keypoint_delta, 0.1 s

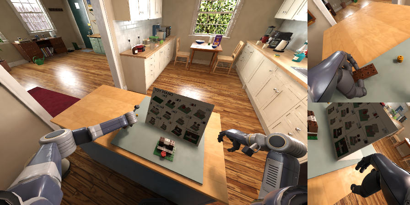R 388 541 268, -1 100 0, -31 0 95, 40, tips 15 19 124, 24 74 125, 6 75 125, -10 40 66, -22 39 60. L -206 644 483, 10 97 21, 89 1 -46, 17, tips 17 -22 107, 18 -64 109, 6 -44 65, -10 -41 58, -21 -40 52. Base. Camera 1555, 0 66 75, 100 0 0

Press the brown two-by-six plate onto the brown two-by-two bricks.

R500500500498501505501501496t500500500i500501500m500500500r500500500l500500500 L501481501486501505512501492t499498498i501507497m500499499r500498500l500499500 B500500500
